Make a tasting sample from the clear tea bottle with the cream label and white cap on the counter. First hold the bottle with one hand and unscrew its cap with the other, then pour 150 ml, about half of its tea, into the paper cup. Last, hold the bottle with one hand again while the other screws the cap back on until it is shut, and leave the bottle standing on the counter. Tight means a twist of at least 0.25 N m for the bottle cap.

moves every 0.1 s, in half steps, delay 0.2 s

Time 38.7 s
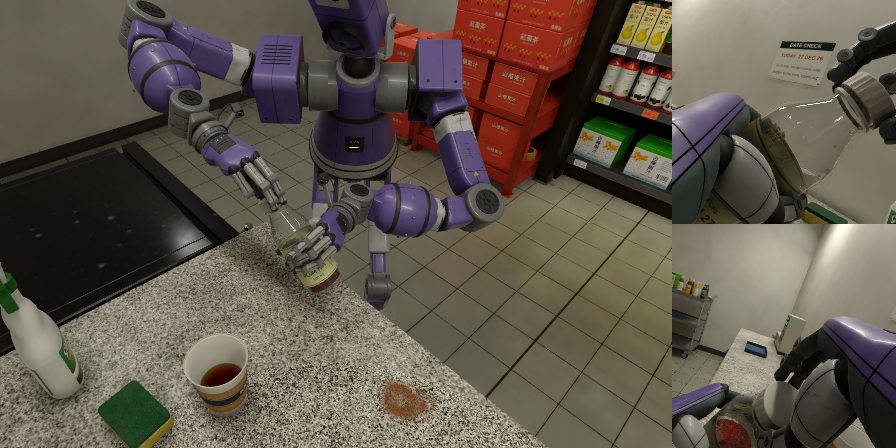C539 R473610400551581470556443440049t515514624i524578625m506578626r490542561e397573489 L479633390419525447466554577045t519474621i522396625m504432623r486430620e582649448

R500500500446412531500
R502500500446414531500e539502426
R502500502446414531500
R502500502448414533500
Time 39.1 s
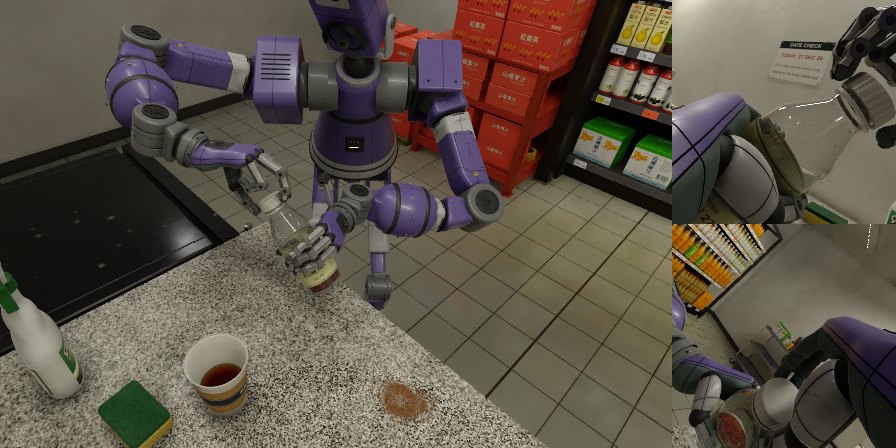C539 R472611400551580469586450513048t515515624i524578625m506578625r490540565e402576475 L479633390419525447466554577045t519474621i522396625m504432623r486430620e581649448

R502498500446412533500
R504500499446414533500
R502500502444414534500
R502498502446414533500
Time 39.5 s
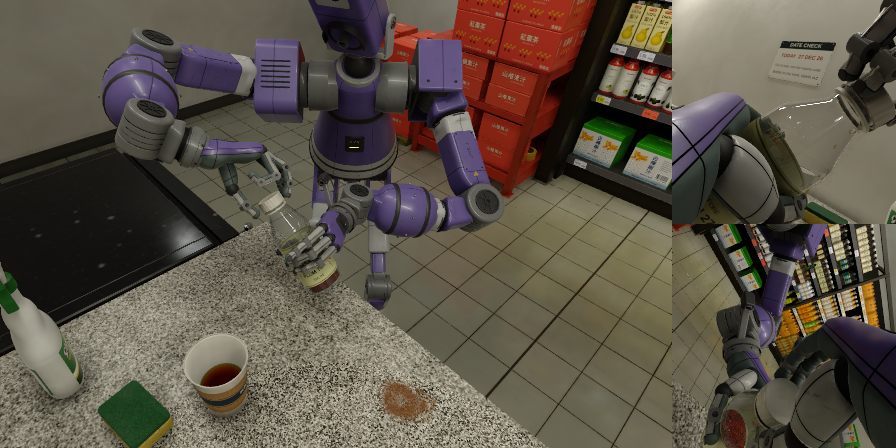C539 R472611400552580469563489577048t515515624i524578625m506578625r490540566e415572462 L479633390419525447466554577045t519474621i522396625m504432623r486430620e581649448

R502498500446416533500
R502498500444414534500e526472499
R500498502446416533500
R500498500446416533500
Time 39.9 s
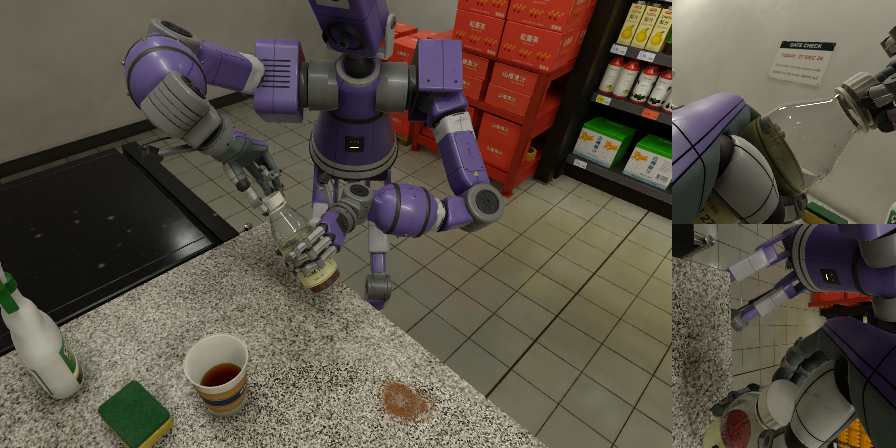C539 R472611400552580469501535594048t515515624i524578625m506578625r490540566e423566459 L479633390419525447466554577045t519474621i522396625m504432623r486430620e581649448

R502498500448418531500
R502500500455430526500
R500500500466450521500
R500500500481472511500
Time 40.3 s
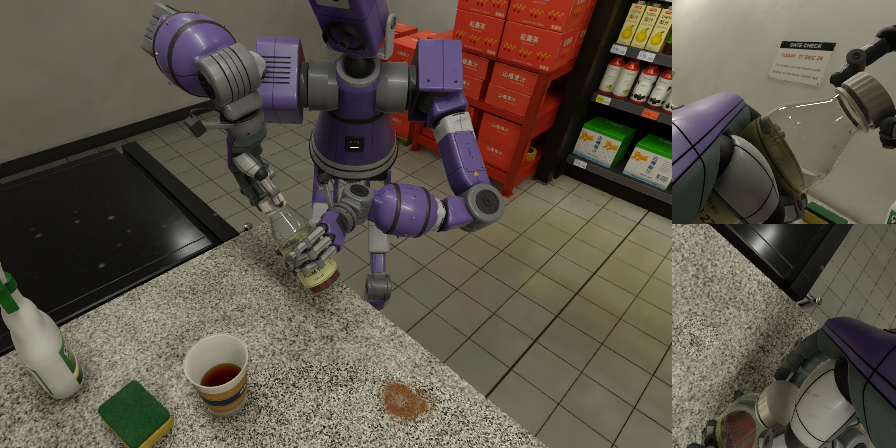C539 R472611400552580470440559554048t515515624i524578625m506578625r490540566e423560463 L479633390419525447466554577045t519474621i522396625m504432623r486430620e581649448

Re494504501
R500500500
hold
hold
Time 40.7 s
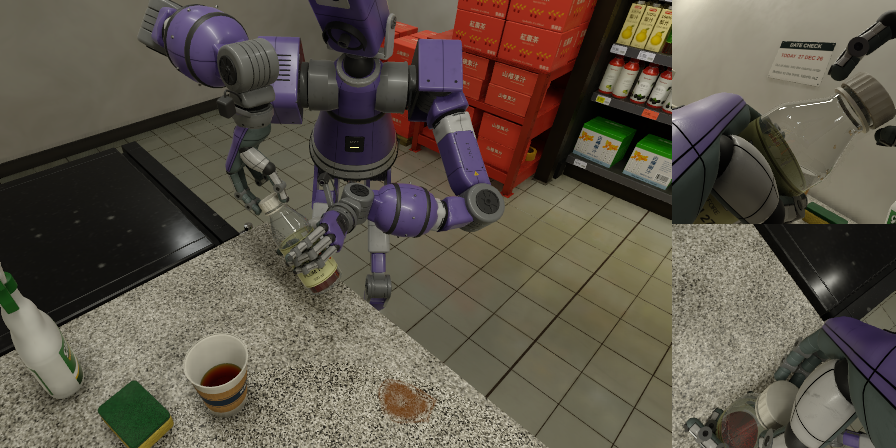C539 R472611400552580470428560535048t515515624i524578625m506578625r490540566e421560465 L479633390419525447466554577045t519474621i522396625m504432623r486430620e581649448

hold
hold
hold
hold
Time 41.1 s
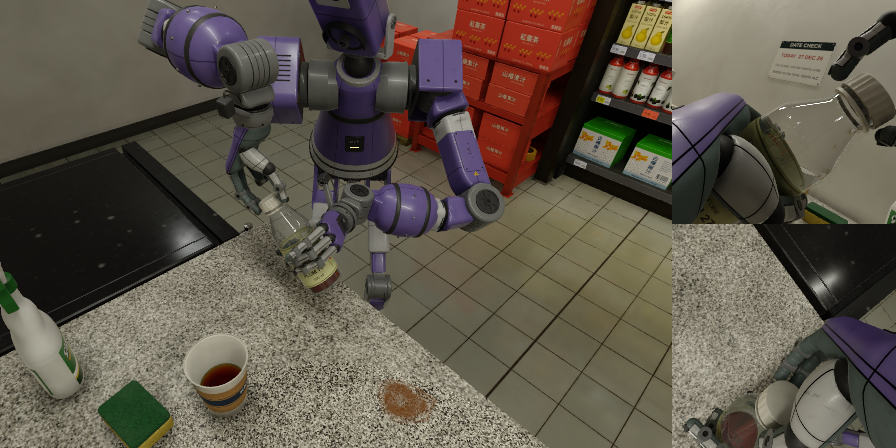C539 R472611400552580470428560535048t515515624i524578625m506578625r490540566e421560465 L479633390419525447466554577045t519474621i522396625m504432623r486430620e581649448

hold
hold
R500498502502502500500t500502500i500498500m500499500
R500498502504502497500t500505500i500495500m500495500
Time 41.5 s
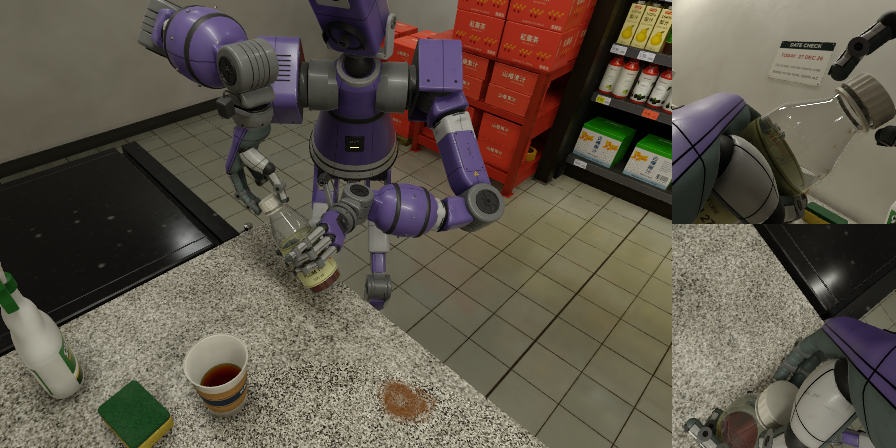C539 R472611400552580470428560535048t515515624i524578625m506578625r490540566e421560465 L479633390419525447466554577045t519474621i522396625m504432623r486430620e581649448

R500498502504502497500
R500500502504504497500t500505500i500495500m500496500
R500500500504504497500t500504500i500495500m500496500
R500500500506506497500t500499500i499500500m500495500
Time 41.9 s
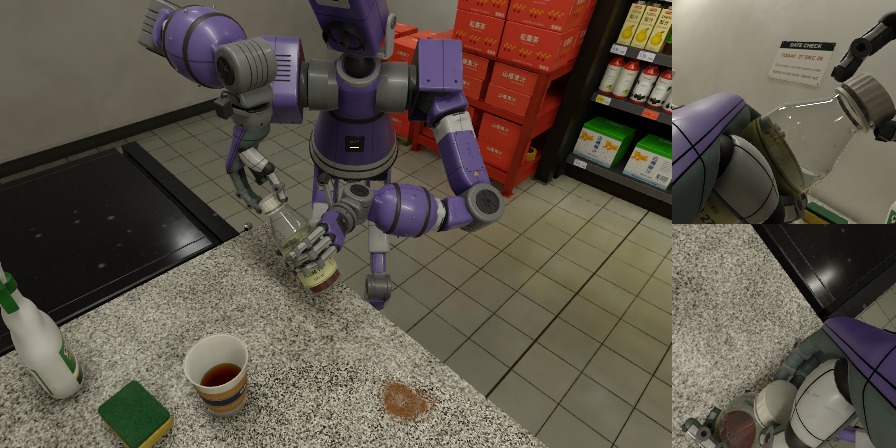C539 R472610401552580471430560538039t515519624i524574625m506574625r490540566e421560464 L479633390419525447466554577045t519474621i522396625m504432623r486430620e581649448

R500500500509512495500t501508498i499497499m500497499
R500500500513522492500t502524494i498489498m499491497r500500498
R500500500524538487500t504536488i498483495m499485494r500500497
R500500500536554481500t503528492i499486497m500487496r500500497
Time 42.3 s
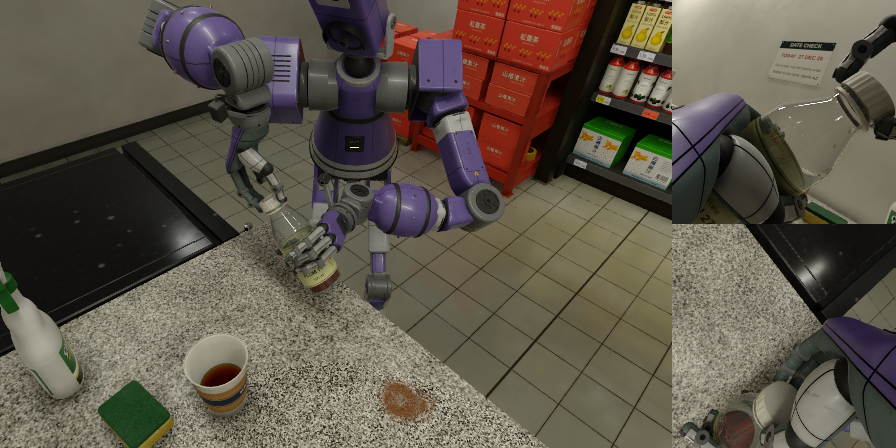C539 R472610401553580471435560547037t515521624i524572625m506572625r490540566e422561463 L479633390419525447466554577045t519474621i522396625m504432623r486430620e582649448

R500500500543566476500t503528491i498484496m500486495r500500497
R500502500549572471500r500500497e497530480
R500500500553578471500
R500500500553578471500r500501497
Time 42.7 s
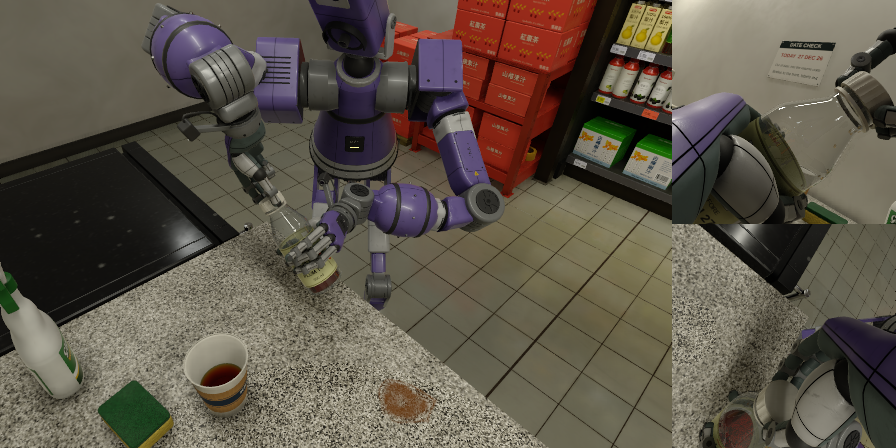C539 R472610401552580471472549583034t515522624i524571625m506572625r490540561e424564459 L479633390419525447466554577045t519474621i522396625m504432623r486430620e582649448

R500500502551578471500t503530491i498483496m500485495
R500500502551578471500t503530490r500501497
R500500502551578471500t504533489i498482495m499483494r500501498e451528525
R500500500551578471500
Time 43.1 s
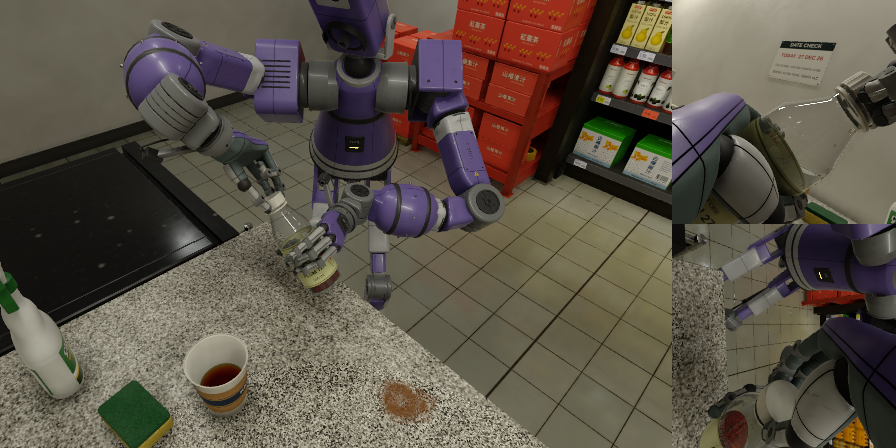C539 R472610401553580471535511593034t515522624i524571625m506572625r490541558e418570460 L479633390419525447466554577045t519474621i522396625m504432623r486430620e582649448

R500500500551578471500r500501499
R500500500553578471500m500484494
R500498502551578471500
R500500500551576471500t504535487i497482495m500483494
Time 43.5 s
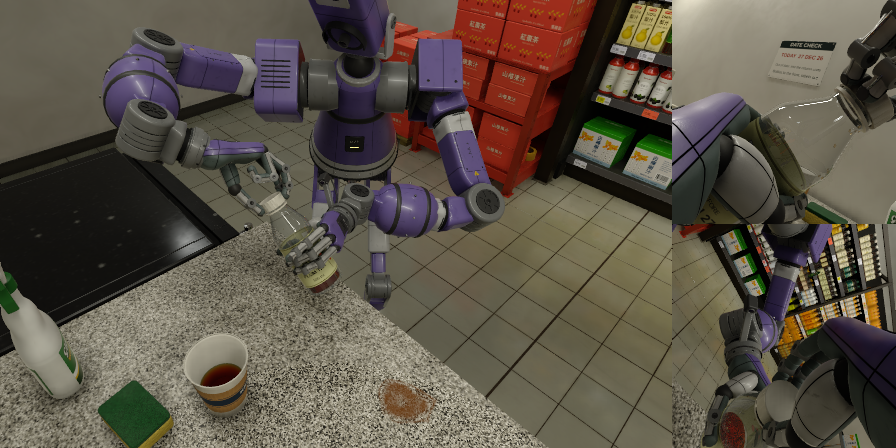C539 R473611401552580471579468553034t515522624i524571625m505571625r490543556e407575469 L479633390419525447466554577045t519474621i522396625m504432623r486430620e582649448

R500500500545568474500t504537486i497481494m500482493
R500500500540562479500t505539485i497480494e469512553
R500500500530550482500i498479494m500481493
R500498500522538487500t505539484 L500498500
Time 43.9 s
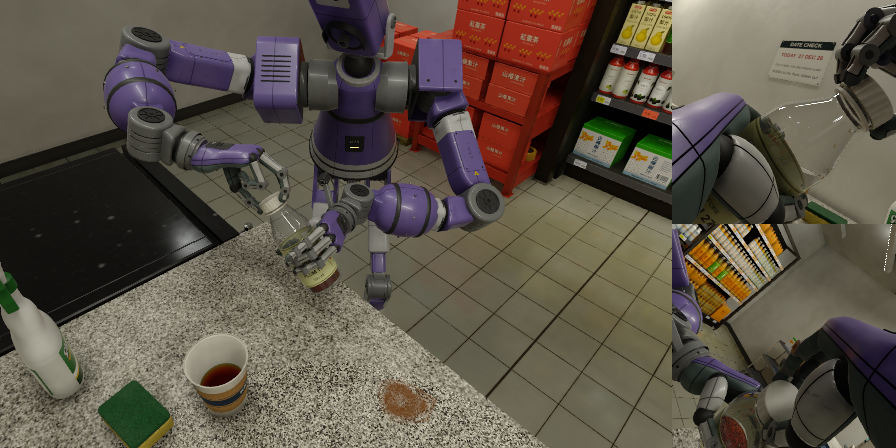C539 R473611401553580472582443490034t515522624i524571625m506571625r490543556e398577482 L479633390419525447466554577045t519474621i522396625m504432623r486430620e582649448

R500498498522534487500
R500500498520532487500
R500500500521532489500 L500500500
R500500500521532489500
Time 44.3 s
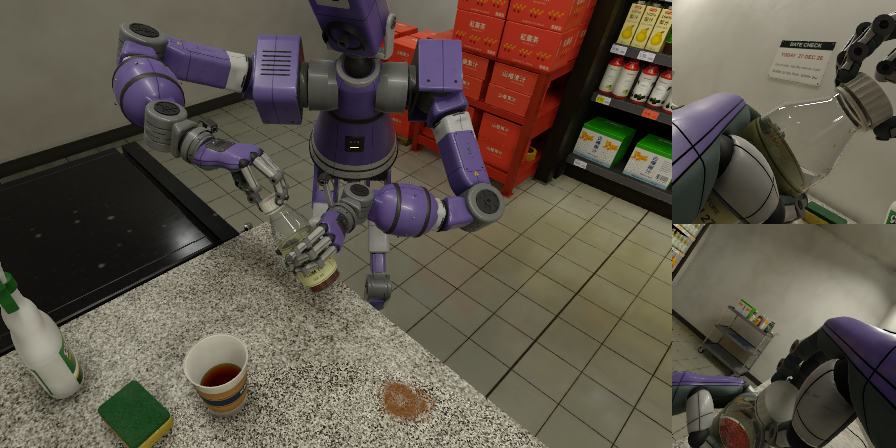C539 R473611401553580471567440456033t512523624i525570625m507572625r490543556e396576488 L479633390419525447466553577045t519474621i522396625m504432623r486430620e582649448

R500500500522534487500t512539485m498479492
R500500500521534489500
R500500500515526492500t515539484
R500500498511516494500
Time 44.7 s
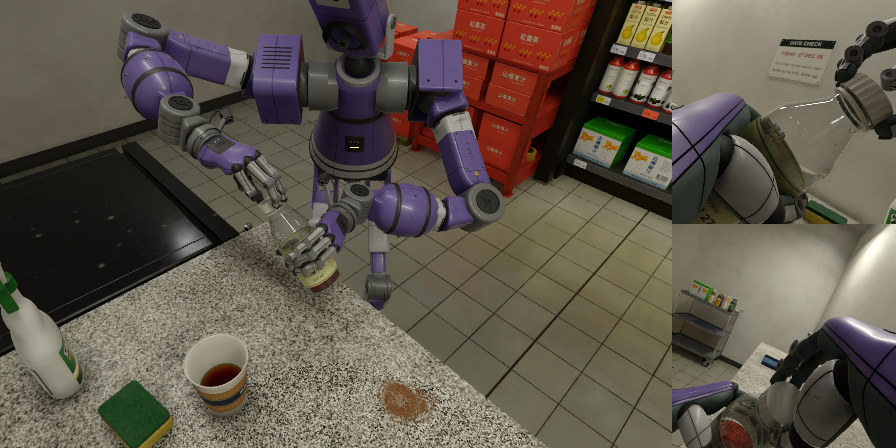C539 R473611401553580471548444433033t508523624i526569625m506572625r490543556e397571492 L479633390419526447466553578045t519474621i522396625m504432623r486431620e582649448

R498500498510512497500t516540484i495481494
R498500500508512497500
R500500500498498500500t518540483m499479491 L500498500500500500500
R500500500496494503500
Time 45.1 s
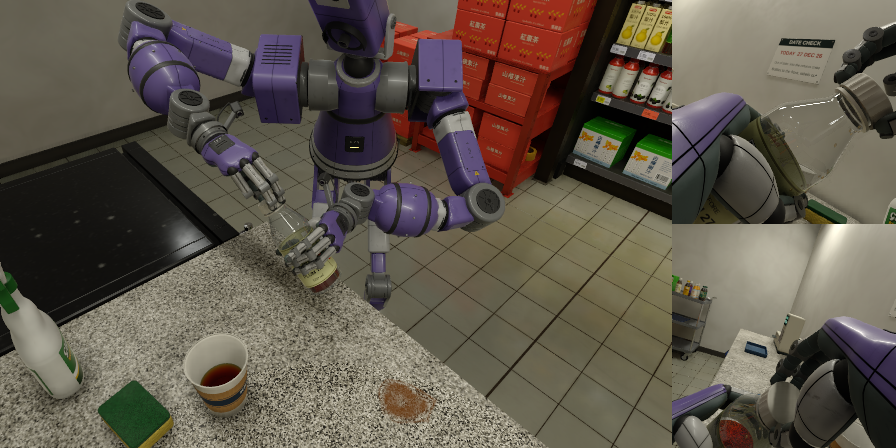C539 R472611401553580471538448424033t509523624i525569625m506572625r490543556e399567493 L479633390419526448467553578045t519474621i522396625m504433623r486431620e582649448

hold
hold
L502500502498496500500
hold
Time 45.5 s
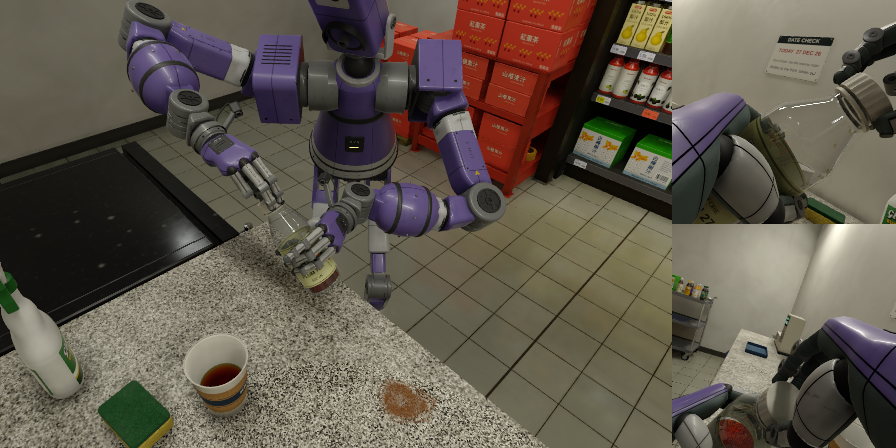C539 R472611401553580471541447426034t512522624i524570625m505572625r490543556e398568493 L479633390418527449468553579045t519474621i522396625m504433623r486431620e582648448

R500500500t515539485m500481493
Rt508520495i498490497m500490497
R500500500500500500500t500500499i500501500m499500500
R500500500498498500500t500499500m500501500
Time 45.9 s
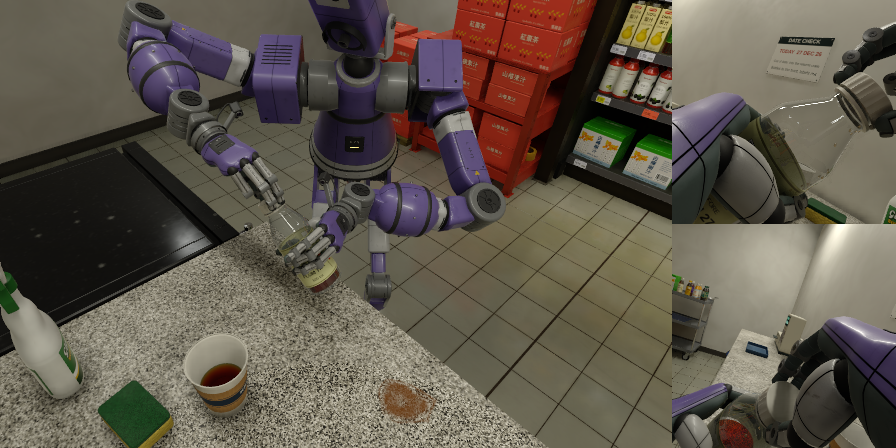C539 R473611401553580471541447426034t512522624i524570625m506572625r490543556e398568493 L479633390419527448467553578045t519474621i522396625m504433623r486431620e582649448

R500500500498496500500t501499500i500501500m500501500
R492488503t501499500i500502500m500502500 L500498500
R483472508t501498500i500503500m500503500
R474460516t502491500i499509500m500508500r500498504
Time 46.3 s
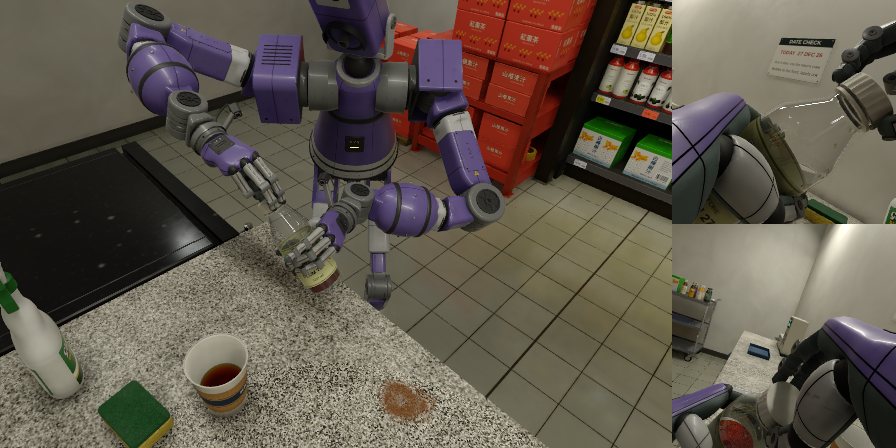C539 R472610401553580472543446428039t511520624i524572626m506574626r490543556e398569493 L479633390419526447467553578045t519474621i522396625m504433623r486431620e581649448

R470454518t503488500i499513500m500513500r500499505
R470454516i500509500m501510500r500499505 L504500497501500506500
R472458514m501504500r500499506 L509500495506500513500
R478464513t501499501m501499500 L515500492511500521500
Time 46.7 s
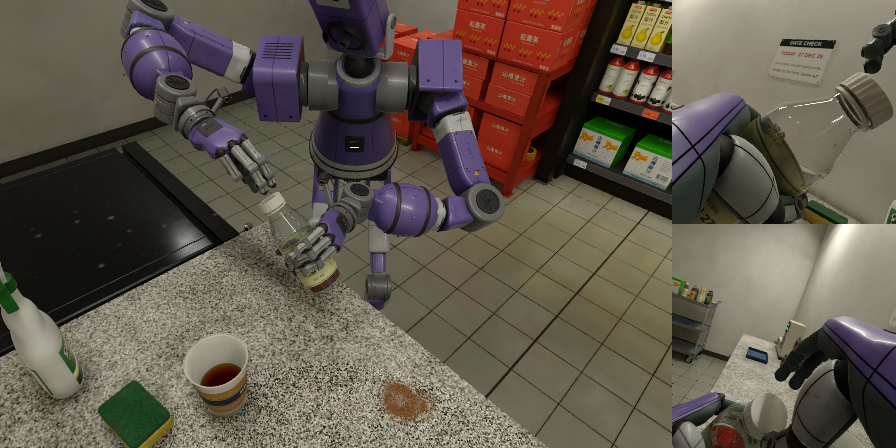C539 R466601404553580471542446428059t514510624i523584626m506585626r490541560e399564501 L479633390419525447466553578045t519474621i522396625m504433623r486431620e582650448

R481470511r500499503 L519498489514500526500
R487480506 L520500487514500528500e506514513
R494492503t500501500r500500501 L520502487514500528500e506512513
L518504487516500528500e499524520
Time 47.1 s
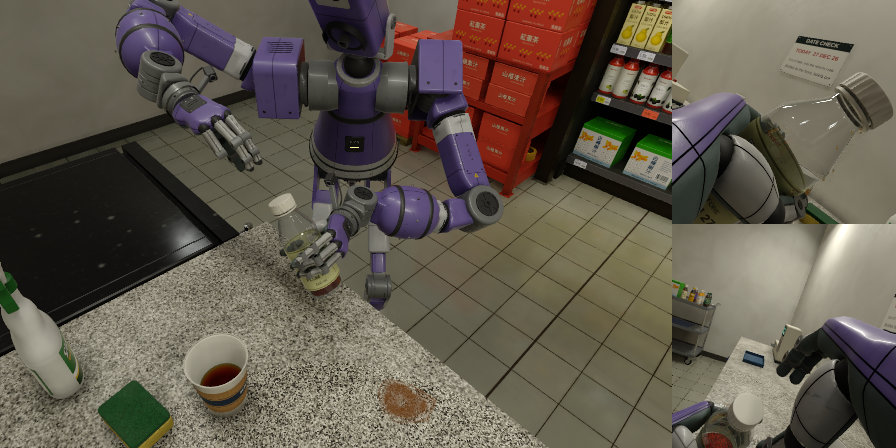C539 R462594407553580471542446428063t515507625i524585626m507586626r490540565e400561506 L482632388415515449458540582045t519474621i522396625m504433623r486431620e583653451

L518504487516500530500e492536529
L517508490514498528500e485542536
L517514490514498526500e481544541
L515524490511500523500e480544545
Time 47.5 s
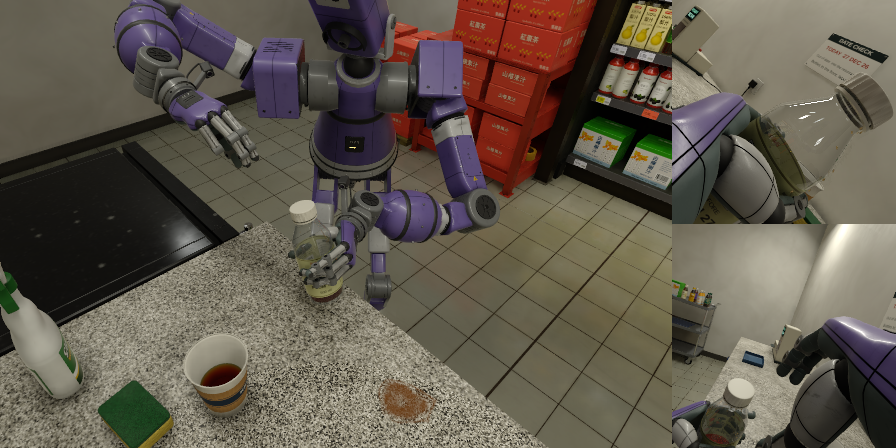C539 R461594407553580471543446427062t515508625i524585626m507586626r490540566e400561506 L486633385413502450451520585045t519474621i522396625m504433623r486431620e581660457

L511532492509500519500e478542545
L507534495506498511500e479534541
L504528499e484524530
L500516500e490514517
